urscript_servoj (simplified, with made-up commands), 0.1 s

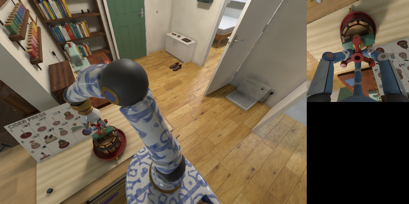R joints -20 19 8 109 -4 52 -11, 442 189 284, 2 -1 -100, 75 66 1, 25, tips 0 -21 146, 16 10 146, -18 11 146. Torso joints 595. Base. Camera 5 109 856, 55 -36 -75, -55 -83 0
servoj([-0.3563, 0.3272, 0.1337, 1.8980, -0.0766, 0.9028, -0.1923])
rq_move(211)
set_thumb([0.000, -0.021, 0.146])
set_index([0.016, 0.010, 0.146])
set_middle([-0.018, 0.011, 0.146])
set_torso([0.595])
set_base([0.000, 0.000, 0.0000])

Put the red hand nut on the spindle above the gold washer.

servoj([-0.3688, 0.3443, 0.1333, 1.9127, -0.0822, 0.8717, -0.1667])
rq_move(237)
set_thumb([0.000, -0.008, 0.139])
set_index([-0.003, 0.002, 0.136])
set_middle([0.001, 0.000, 0.135])
set_base([0.000, 0.000, -0.0001])
